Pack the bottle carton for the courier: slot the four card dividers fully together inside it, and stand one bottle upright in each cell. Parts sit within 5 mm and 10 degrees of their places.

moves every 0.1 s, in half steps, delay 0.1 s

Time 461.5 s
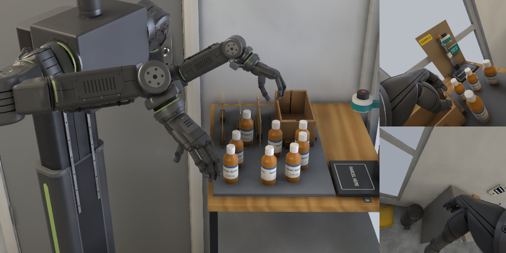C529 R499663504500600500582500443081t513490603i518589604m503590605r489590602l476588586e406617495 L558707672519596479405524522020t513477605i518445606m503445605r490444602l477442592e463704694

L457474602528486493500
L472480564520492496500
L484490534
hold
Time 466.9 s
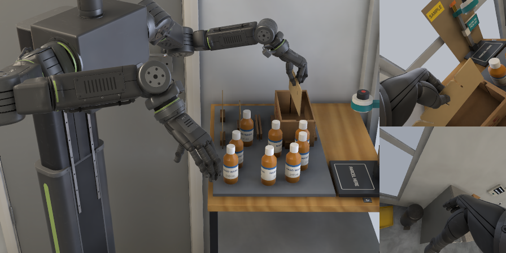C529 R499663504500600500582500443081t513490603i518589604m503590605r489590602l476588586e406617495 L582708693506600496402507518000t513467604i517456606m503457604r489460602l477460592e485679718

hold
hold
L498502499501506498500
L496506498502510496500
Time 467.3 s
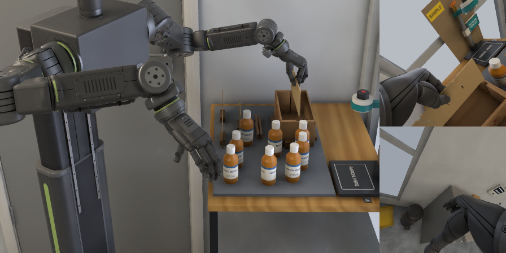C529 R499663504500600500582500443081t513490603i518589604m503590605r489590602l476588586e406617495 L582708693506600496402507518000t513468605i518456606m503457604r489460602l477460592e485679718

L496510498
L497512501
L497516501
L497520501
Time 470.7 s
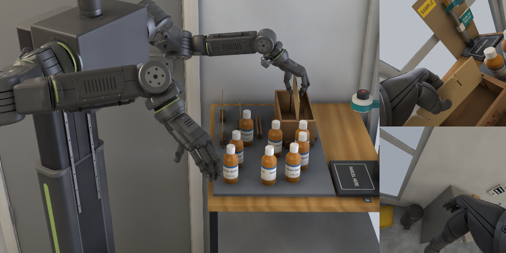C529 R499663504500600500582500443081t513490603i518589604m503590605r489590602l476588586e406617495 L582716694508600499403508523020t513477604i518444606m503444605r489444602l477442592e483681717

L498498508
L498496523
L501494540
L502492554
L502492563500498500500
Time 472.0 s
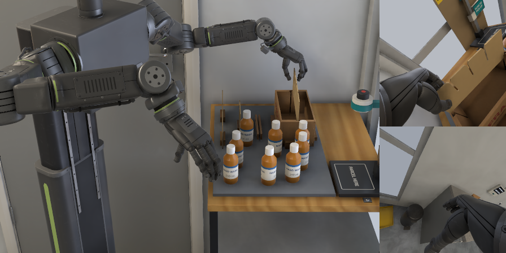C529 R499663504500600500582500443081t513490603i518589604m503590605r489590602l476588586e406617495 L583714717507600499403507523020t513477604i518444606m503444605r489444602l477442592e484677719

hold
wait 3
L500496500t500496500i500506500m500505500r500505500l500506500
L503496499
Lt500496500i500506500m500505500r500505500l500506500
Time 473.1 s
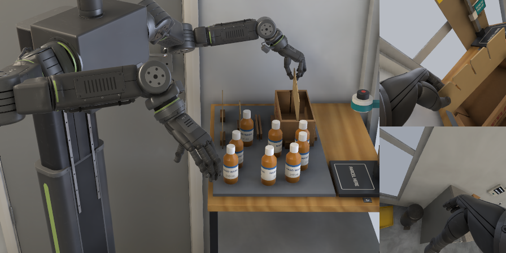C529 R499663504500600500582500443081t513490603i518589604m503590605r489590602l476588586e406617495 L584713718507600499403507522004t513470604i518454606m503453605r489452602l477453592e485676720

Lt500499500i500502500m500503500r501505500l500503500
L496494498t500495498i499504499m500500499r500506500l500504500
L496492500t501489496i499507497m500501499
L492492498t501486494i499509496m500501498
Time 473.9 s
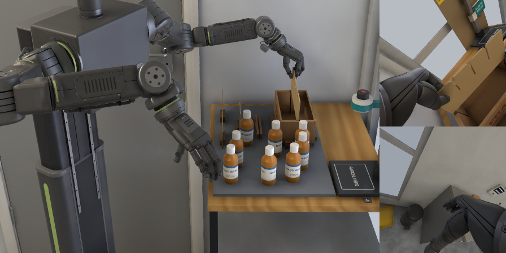C529 R499663504500600500582500443081t513490603i518589604m503590605r489590602l476588586e406617495 L583712717507600499403507522000t513468604i517456606m503457604r489460603l476459592e484676720

L494508499
L498512499
L498514499
L498516499
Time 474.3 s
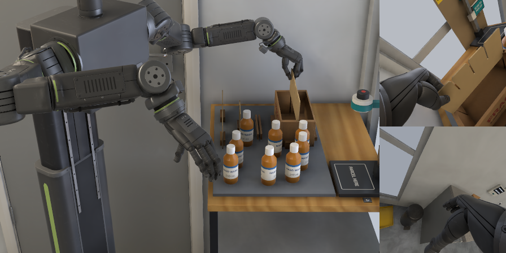C529 R499663504500600500582500443081t513490603i518589604m503590605r489590602l476588586e407617495 L582714717507600499403507523000t513468604i517456606m503457604r489461602l476460592e483677720

L496520500
L497524501
L497524501t501491497i500508497r501502499
L499522502t500497499i500503499m500501500r500501500
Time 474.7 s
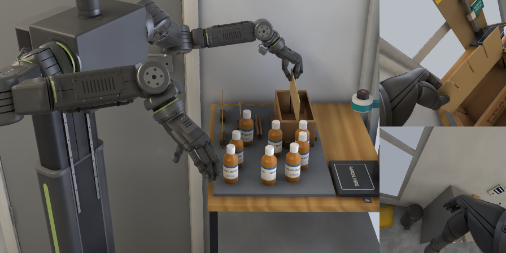C529 R498663504500600500582500443081t513490603i518589604m503590605r489590602l476588586e407617495 L582715717507600499403507523000t513467604i517456606m503457604r489461602l476460592e483678719

Lt500501500i500499500m500499500r500499500l500499500
Lt499501500m500498500l500498500
Lt499502500i500498500m500497500r500497500l500497500
Lt500502500i500498500m500497500r500497500l500497500
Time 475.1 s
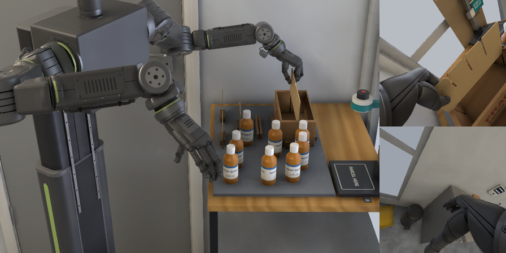C529 R499663504500600500582500443081t513490603i518589604m503590605r489590602l476588586e407617495 L582718717507600499403507523002t513470604i517454606m503456604r489459602l476458591e483678719

Lt500506500i500492500m500493500r500493500l500493500
Lt500508501i500490500m500491501r500490500l500487500
Lt500506500m500492501r500486500l500489500
Lt500502500r500491500
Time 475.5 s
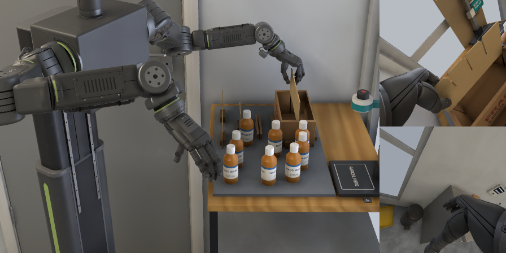C529 R499663504500600500582500443081t513490603i518589604m503590605r489590602l476588586e406617495 L582718717507600499403507522016t513476604i517446606m503448604r489451602l476449592e483678719

Li501499500l501496500
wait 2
Lm500499500l500499500
L497498497
L497498483
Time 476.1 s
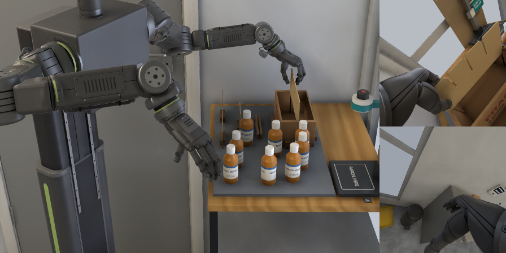C529 R499663504500600500582500443081t513490603i518589604m503590605r489590602l476588586e406617495 L582718717507600499403507522020t513476604i518444606m503445605r489444602l477443592e483678719

L497498468
L499498451
L497498439e501502498
L498498433
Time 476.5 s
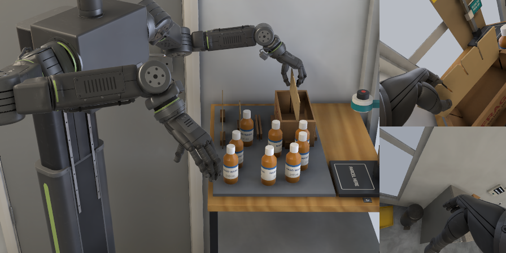C529 R499663504500600500582500443081t513490603i518589604m503590605r489590602l476588586e406617495 L582718711507600499403507522020t513476604i518444606m503444605r489444602l477442592e483679718

L497496430
L498496428
L497498430
L498498437
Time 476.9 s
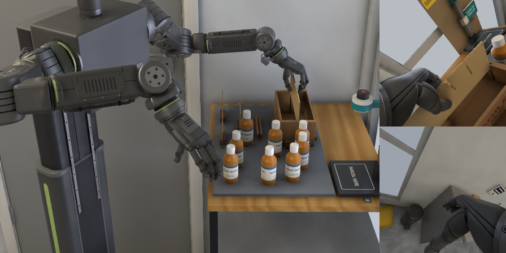C529 R499663504500600500582500443081t513490603i518589604m503590605r489590602l476588586e407617495 L582717701507600499403507522020t513476604i518444606m503444605r489444602l477442592e483680718

L498498448
L498498466
hold
hold
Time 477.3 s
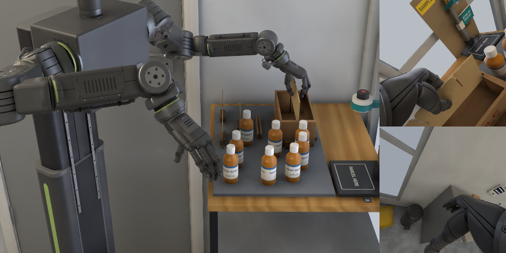C529 R499663504500600500582500443081t513490603i518589604m503590605r489590602l476588586e406617495 L582717693507600499403507522020t513476604i518444606m503444605r489444602l477442592e484681716

Lt500498500i500504499m500502500r500503500l500503500
Lt500496500i500507499m500504500r500505500l500505500
Li500506500r500505500
Lt500497500i500504500m500504500r500506500l500505500
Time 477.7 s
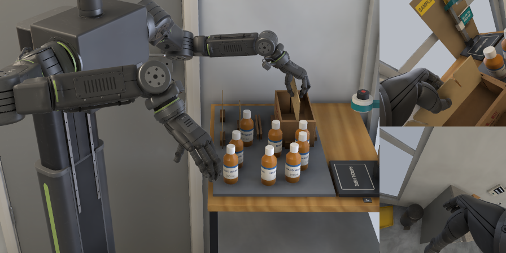C529 R499663504500600500582500443081t513490603i518589604m503590605r489590602l476588586e406617495 L582718693507600499403507522012t513473604i518450605m503447605r489448602l477447592e484681716

Lt499497500i500504500m500504500r500506500l500505500
Lt499497500i500505500m500504500r500506500l500505500
Lt500497500i500505500m500504500r500506500l500505500
Lt500496500i500505500m500504500l500505500
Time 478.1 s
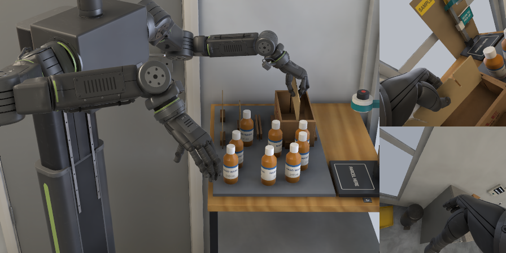C529 R499663504500600500582500443081t513490603i518589604m503590605r489590602l476588586e406617495 L582717693507600499403507522006t512471604i518454605m503451605r489455602l477452592e484681716

Lm500504500
Lt500501500i500501499m500505500
Lt500497499i499503499m501500500r500503500l500504500
Lt501491497i499506498m501500499
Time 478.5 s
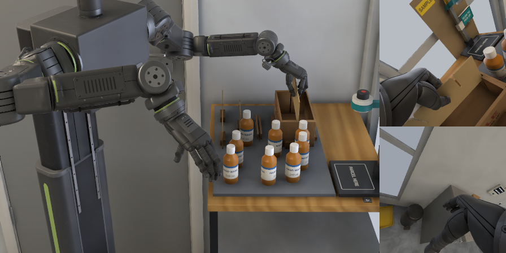C529 R499663504500600500582500443081t513490603i518589604m503590605r489590602l476588586e406617495 L582717693507600499403507522002t513470604i518456606m503457605r489458603l476457592e484681716

Lt501485495i499509497m500501499
Lt501485495m500502499
Li499510496r501504498
Li499511496m500502499
hold
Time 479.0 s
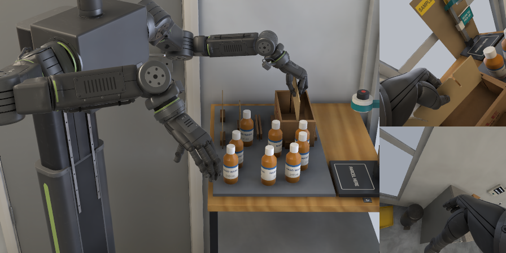C529 R499663504500600500582500443081t513490603i518589604m503590605r489590602l476588586e406617495 L582717693507600499403507522000t513467604i518456606m503457604r489460603l476459592e484681716

hold
hold
hold
L495498497500498500500t501483493i498511495
L494498495502496501500
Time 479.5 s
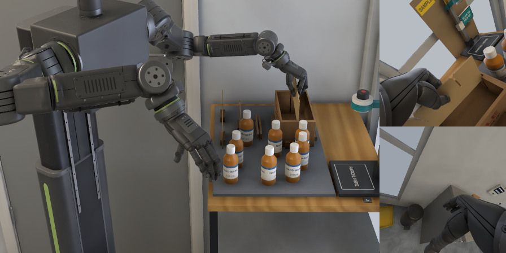C529 R499663504500600500582500443081t513490603i518589604m503590605r489590602l476588586e406617495 L582717693507600499403507522000t513468604i519457606m503457604r489461602l476459592e484681716

L493498490502494501500
L493498490i497512495
L495500491
hold
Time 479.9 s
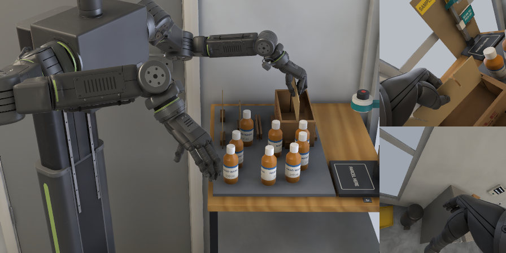C529 R499662504500600500582500443081t513490603i518589604m503590605r489590602l476588586e407617495 L581717692506600500402506520000t513468604i520457606m503457604r489461602l476459592e484681716

hold
hold
L498504495498500499500
L498504495496500500500
L496506494
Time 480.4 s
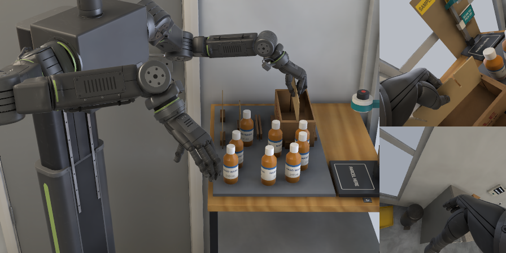C529 R499663504500600500582500443081t513490603i518589604m503590605r489590602l476588586e407617495 L581717692507600500402506520000t513468604i519457606m503457604r489461602l476459592e484682716

L498506495496500500500
L497506497
hold
hold
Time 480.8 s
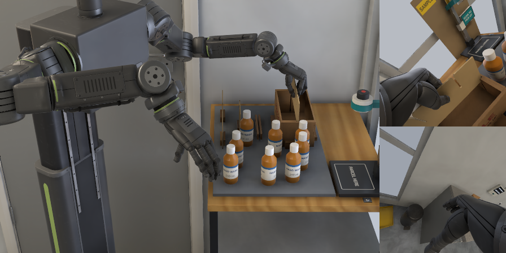C529 R499662504500600500582500443081t513490603i518589604m503590605r489590602l476588586e407617495 L581718691507600498402507519000t512468604i519457606m503457604r489461602l476459592e484682716

L498508499496500500500
L497510501491500500500
L498514504487500500500
L497516505487500500500
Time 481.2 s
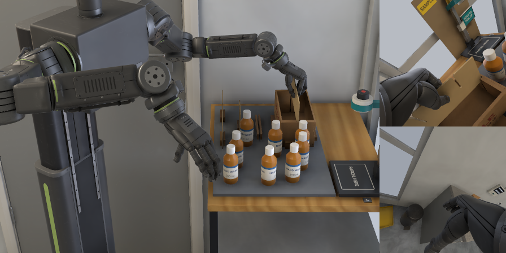C529 R499663504500600500582500443081t513490603i518589604m503590605r489590602l476588586e407617495 L581718692507600495402507519000t512468604i519457606m503457604r489461602l476459592e484682716

L497516505488500501500
L497516503491500500500
L497512501493500501500
hold
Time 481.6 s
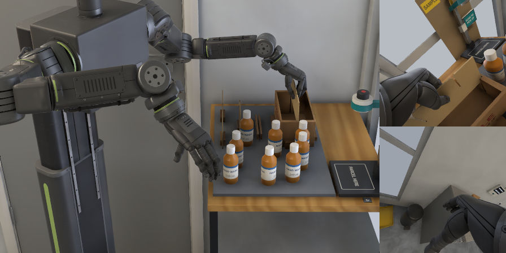C529 R499663504500600500582500443081t513490603i518589604m503590605r489590602l476588586e407617495 L581720693506599489402508519000t512468604i519457606m503457604r489461602l476459592e483683715

hold
hold
L499520497501500503500
L500538496500500504500
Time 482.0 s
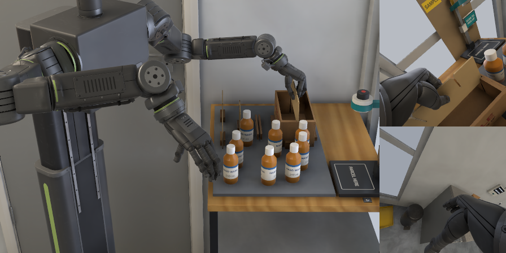C529 R499663504500600500582500443081t513490603i518589604m503590605r489590602l476588586e407617495 L582720693506599488402508519000t512468604i519457606m503457604r489461602l476459592e483683715

L500558496
L500572496t503483493
L498580495501500503500
L498580495
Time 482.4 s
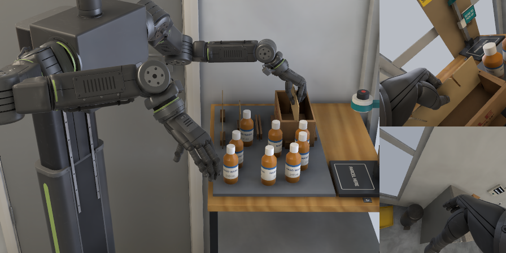C529 R499662504500600500582500443081t513490603i518589604m503590605r489590602l476588586e407617495 L582728693504599488402507519000t512468604i519457606m503457604r489461602l476459592e484685713

L495568496
L497554497t502487495i498509496
L497536497t501495499i499503499m500501500r500501500
L497524497t500501500i500499500m500499500r500499500l500499500
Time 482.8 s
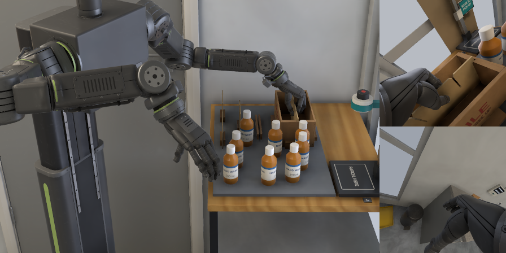C529 R499663504500600500582500443081t513490603i518589604m503590605r489590602l476588586e407617495 L582738693504599489402506519000t512468604i518457606m503457604r489461602l476459592e484688711

Lt500501500i501498500m500498500r500498500l500498500
Lt500502500i501498500m500497500r500497500l500497500
Lt500502500i500498500m500497500r500497500l500497500
Lt500505500i500493500m500494501r500493500l500493500
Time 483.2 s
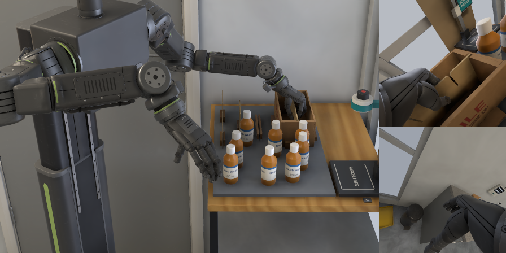C529 R499663504500600500582500443081t513490603i518589604m503590605r489590602l476588586e406617495 L582740692503599489402505519003t512471604i519455606m503456604r489459602l476458592e484688710

Lt500507500i499489500m500491501r500487500l499487500
Lt500505500i499491500m500492501l500490500
Lm500494501r501492500l500493500
Ll501496500
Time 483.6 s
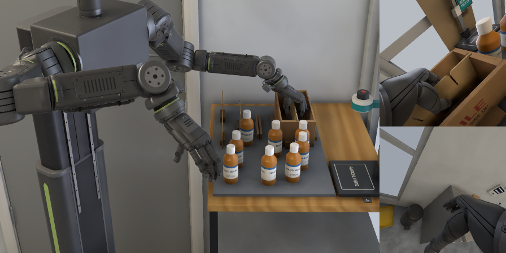C529 R499663504500600500582500443081t513490603i518589604m503590605r489590602l476588586e406617495 L582740692503599489402506519019t512477604i518445606m503446605r489446602l476446592e484688710

L498488499
L498472499
L498448499
L497426501
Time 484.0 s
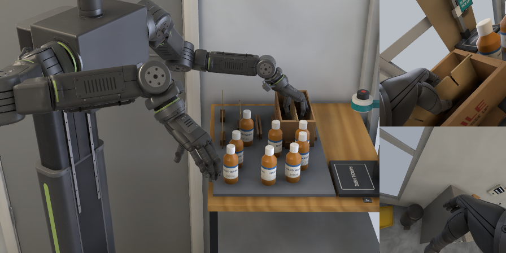C529 R499663504500600500582500443081t513490603i518589604m503590605r489590602l476588586e406617495 L582738692504599489402506519020t512477604i518444606m503444605r490444602l477443592e484687711

L497422501
L497430501
L498452499
L498472499
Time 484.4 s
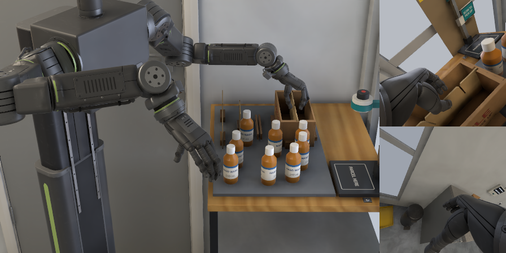C529 R499663504500600500582500443081t513490603i518589604m503590605r489590602l476588586e406617495 L582726693504599489402506519020t512477604i518444606m503444605r490444602l477443592e484684714

hold
hold
hold
hold
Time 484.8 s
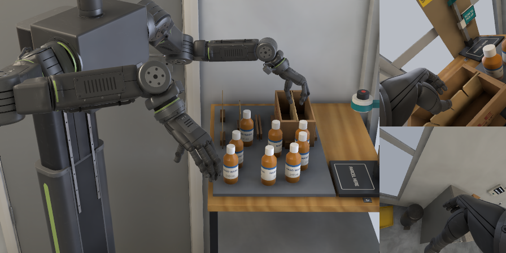C529 R499663504500600500582500443081t513490603i518589604m503590605r489590602l476588586e406617495 L582724692503599489402506519020t512477604i518444606m503444605r490444602l477443592e484684714

Lt500501500i500498500
Lt500509502i500489502m500494501r500504498l500501500
Lt500521502i501478501m501482502r501516486l503512495
Lt500528499i502475499m502473501r502524467l506524480
Lt501524497i502478497m502473499r502517459l506523465
Lr501506471l502511466
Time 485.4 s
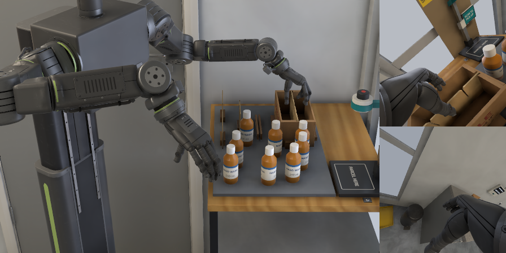C529 R499663504500600500582500443081t513490603i518589604m503590605r489590602l476588586e406617495 L582724692503599489402506519057t512496607i519424607m504428608r491461587l480456585e484684714

Ll500502481
Lm500497499l500499494
Lt500498500i500501500m500499499r500499497l500499497
L488494503503498499500t500491501i500508501m500506500
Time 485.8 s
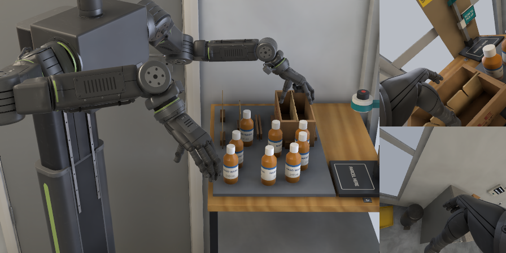C529 R499663504500600500582500443081t513490603i518589604m503590605r489590602l476588586e406617495 L582724692503599489402506519081t513509604i520412604m505411605r492467558l482468552e484684714

L470486508505498498500t499486501i500514501m500511500
L441480519512496497500t499486500i500513500m500512500l500500499
L407480530519494498500t500488500i500511500m500511500
L383484538524492496500t500494500i500510500m500512500
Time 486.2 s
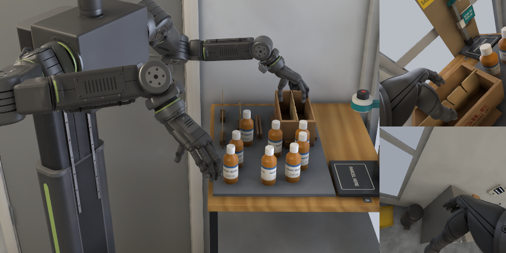C529 R499663504500600500582500443081t513490603i518589604m503590605r489590602l476588586e406617495 L575722695505600494402506517056t512493604i520427605m505423605r492466556l482467550e476684716

L368488542526492497500t500493500i500505500m500511500
L363494544529492496500i500505500m500505500
L361496544529492496500t500499500i500501500m500500499
L360500545529492496500t500494500i500504500m500502500r500500499l500500499e353502461
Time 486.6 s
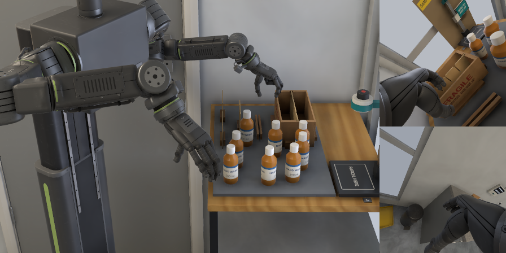C529 R499663504500600500582500443081t513490603i518589604m503590605r489590602l476588586e407617495 L553720702508599510401507513042t513488604i520434605m505432605r492466556l482467550e454684716

L360502545528492497500t500499500i500501500r499500500l501500500e352514434
L363508544528490497500t500494500i500503500m500504500r500500499e356514416
L368514542528490497500t500502500i500499500m500501500r500500501e364498413
L388522536523492498500t500502500e387486426
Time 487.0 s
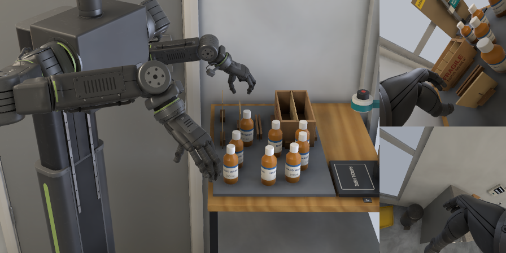C529 R499663504500600500582500443081t513490603i518589604m503590605r489590602l476588586e407617495 L532721710510596525401507509036t513484605i520436605m505435605r492466555l483467550e430685705

L417528528519494498500
L450526517
L476518509506498501500
hold
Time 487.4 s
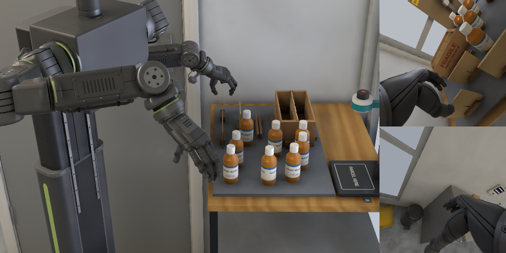C529 R499663504500600500582500443081t513490603i518589604m503590605r489590602l476588586e407617495 L521725714510594533401508507039t512487605i520435605m505435605r492466556l483467550e420683697

hold
hold
hold
L502510501t500496500i500503500m500503500
L504524502t500495500i500505500m500505500
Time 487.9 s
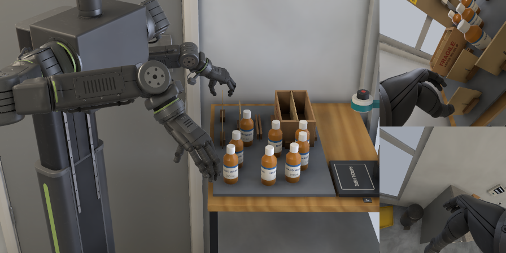C529 R499663504500600500582500443081t513490603i518589604m503590605r489590602l476588586e407617495 L521726714509594534401507507038t512486605i520435605m505435605r492466556l483467550e420683696

L504542502t500495500i500505500m500505500
L501550503499500502500t500495500i500505500m500505500
L499544502t500496500i500505500m500505500
L497532501t500496500i500505500m500505500
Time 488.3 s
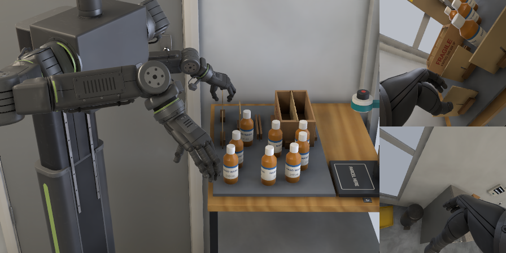C529 R499663504500600500582500443081t513490603i518589604m503590605r489590602l476588586e407617495 L521733714509594534400507507026t513480605i520442605m505442605r492466556l483467550e421686695

Lt500495500i500505500m500505500
Lt500495500i500505500m500505500
Lt500495500i500505500m500505500
Lt500495500i500506500m500505500
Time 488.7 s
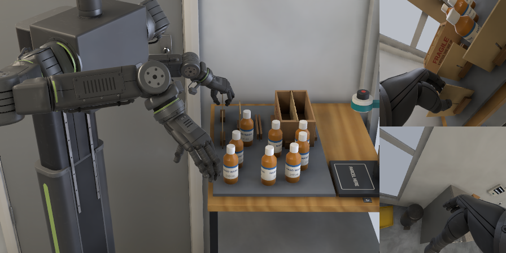C529 R499663504500600500582500443081t513490603i518589604m503590605r489590602l476588586e407617495 L521735714509594534400506507016t513475605i520447605m505447605r492466556l483467550e421687694

Lt500495500i500506500m500505500
Lt500495500i500506500m500505500
Lt500495500i500506500m500505500
Lt500495500i500505500m500505500
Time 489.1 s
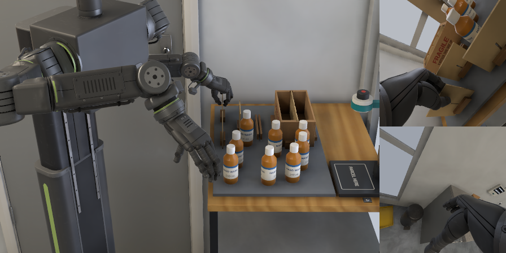C529 R499663504500600500582500443081t513490603i518589604m503590605r489590602l476588586e407617495 L521735714509594534400506507002t513469605i520454606m505454605r492466556l483467550e421687694

Lt500494500m500504500
Lt500494497i499504498m500502498r500500499
Lt501488495i498506497m500504497r500500497l500500498
Lt502484492i497508496m499506495
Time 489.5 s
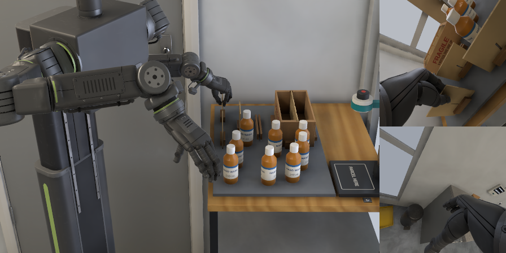C529 R499663504500600500582500443081t513490603i518589604m503590605r489590602l476588586e407617495 L521735714509594534400506507000t513468605i520456606m505456605r492466556l483467550e421687694

L499490502t502485494l500500498
L499472502m499507497r500500498l500500498
L500448500500504500500r500500498
L500430500500510500500m500506497r500500498l501500498
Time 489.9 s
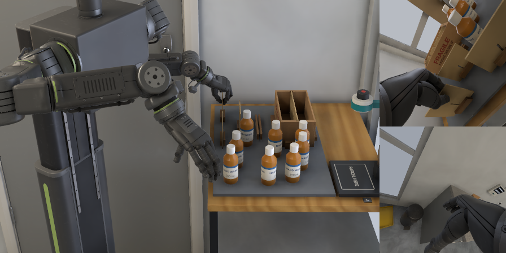C529 R499663504500600500582500443081t513490603i518589604m503590605r489590602l476588586e407617495 L521731714509594533401506508000t512467604i519456605m504456605r492467552l482467547e421685695

L504420502500520500500
L508420502499532502500r500500498l500500498e502434563
L517426501497542503500e513444561
L529432500497548503500e528466553
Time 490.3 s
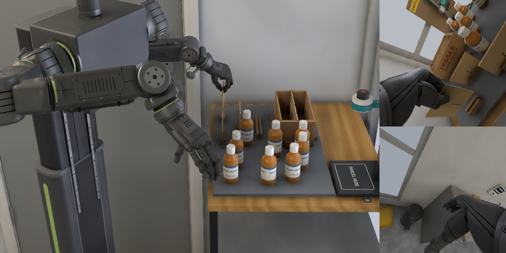C529 R499663504500600500582500443081t513490603i518589604m503590605r489590602l476588586e407617495 L522720714512594532402506519000t512467604i519456605m504456605r492467550l482467545e420678702

L540442499497550503500r500499498l500499498e544488547
L552448498497550503500e560506541
L560458499497550503500e574522534
L565464497497550501500e586534529
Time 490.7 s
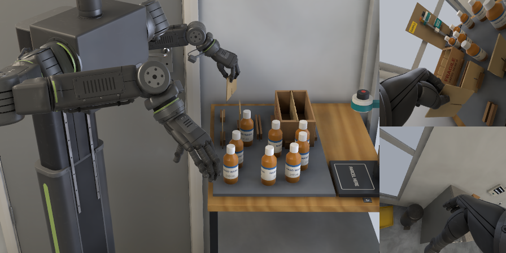C529 R499663504500600500582500443081t513490603i518589604m503590605r489590602l476588586e407617495 L529711713518595526411504545000t512467604i519456605m504456605r492466548l482466543e426674711

L567472498497550501500t502486495r500499499l500499499e596540522
L570478497497550501500e600528527
L572482498497550503500
L572486498497550503500e598478545
